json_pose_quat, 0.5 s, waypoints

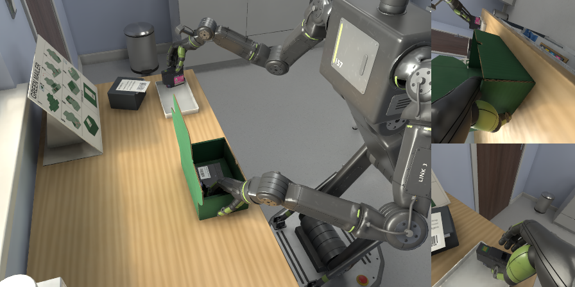R 469 -593 894, 42 13 -90, 29 -96 -1, 38, tips 15 20 124, 21 73 125, 4 73 126, -12 74 122, -27 76 109. L 493 104 824, 56 -1 -83, 1 100 -1, 5, tips 14 -38 124, 21 -58 124, 4 -58 125, -12 -57 122, -28 -58 109. Base. Camera 684 717 1641, -21 -72 -66, -96 29 -1
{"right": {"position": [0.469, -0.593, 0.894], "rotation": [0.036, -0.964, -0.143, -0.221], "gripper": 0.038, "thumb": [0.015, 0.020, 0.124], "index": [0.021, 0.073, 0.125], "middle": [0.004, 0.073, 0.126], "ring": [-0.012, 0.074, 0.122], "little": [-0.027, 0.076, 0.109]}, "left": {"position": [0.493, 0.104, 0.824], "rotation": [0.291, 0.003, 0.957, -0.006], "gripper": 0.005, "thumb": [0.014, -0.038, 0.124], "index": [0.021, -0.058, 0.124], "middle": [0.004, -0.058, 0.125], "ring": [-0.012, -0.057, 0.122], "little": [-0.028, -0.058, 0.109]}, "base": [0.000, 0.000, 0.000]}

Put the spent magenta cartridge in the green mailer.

{"right": {"position": [0.472, -0.594, 0.871], "rotation": [0.035, -0.964, -0.143, -0.221], "gripper": 0.032, "thumb": [0.015, 0.023, 0.124], "index": [0.021, 0.071, 0.125], "middle": [0.004, 0.072, 0.125], "ring": [-0.012, 0.073, 0.122], "little": [-0.027, 0.075, 0.109]}, "left": {"position": [0.493, 0.105, 0.818], "rotation": [0.296, 0.004, 0.955, -0.007], "gripper": 0.000, "thumb": [0.016, -0.055, 0.118], "index": [0.020, -0.053, 0.122], "middle": [0.004, -0.054, 0.123], "ring": [-0.012, -0.054, 0.120], "little": [-0.028, -0.056, 0.109]}}
